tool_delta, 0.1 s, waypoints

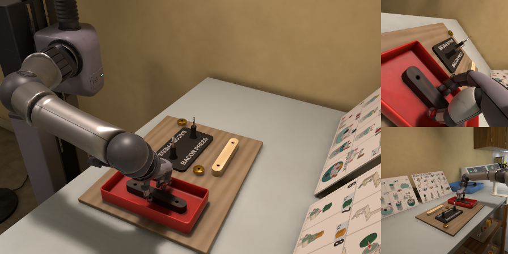R -65 519 535, 0 100 0, 46 0 89, 34, tips 13 16 104, 20 63 105, 5 63 105, -8 35 48. Base. Camera 559, 1 54 84, 100 -3 0

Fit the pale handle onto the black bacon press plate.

R500501482500500499505t500497500i500502500m500502500r500499504 B500500500
